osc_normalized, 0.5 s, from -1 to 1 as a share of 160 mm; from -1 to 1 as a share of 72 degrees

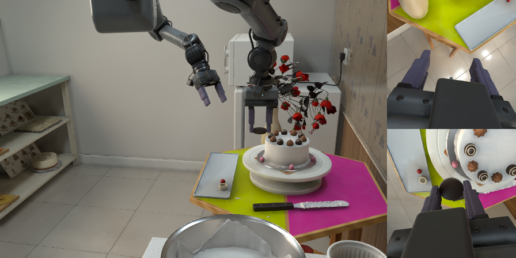R 394 -249 189, 0 0 -100, 99 -15 0, 40. L 299 110 183, 32 -53 -78, -85 -52 0, 70. Base. Camera 150 -1261 553, 4 94 -33, 100 -5 -3

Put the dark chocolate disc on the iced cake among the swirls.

[0.521, 0.135, -0.024, -0.001, 0.000, 0.037, 0.25, 0.000, 0.000, 0.000, 0.000, 0.000, 0.000, -0.50, 0.000, 0.000, 0.000]
